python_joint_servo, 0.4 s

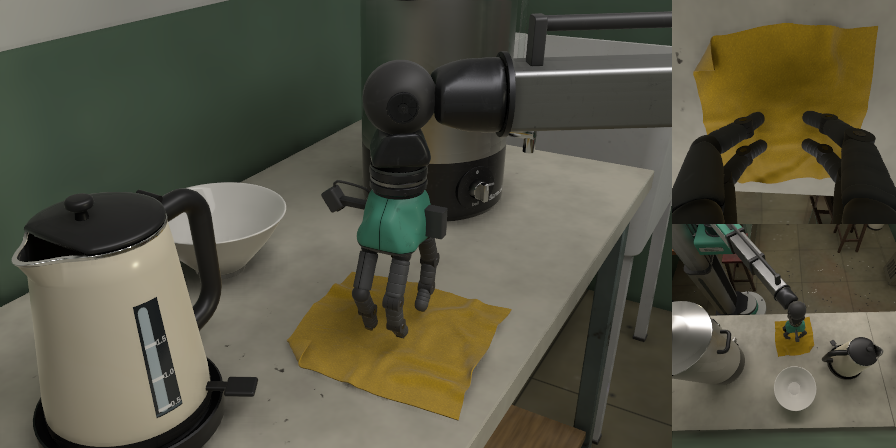R joints 56 168 168 0 -90 119, 509 -676 32, 0 0 -100, -100 -9 0, 42, tips 19 -29 147, 18 29 147, -18 29 147, -18 -29 147. Torso joints 748. Camera 1111 -345 479, -74 -51 -44, -55 83 -3
arm.servo_j([0.976, 0.168, 0.168, 0.003, -1.568, 2.075])
arm.gripper.move(0.042)
arm.move_thumb(0.019, -0.029, 0.147)
arm.move_index(0.018, 0.029, 0.147)
arm.move_middle(-0.018, 0.029, 0.147)
arm.move_ring(-0.018, -0.029, 0.147)
torso.move(0.748)

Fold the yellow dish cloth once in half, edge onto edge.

arm.gripper.move(0.041)
torso.move(0.739)
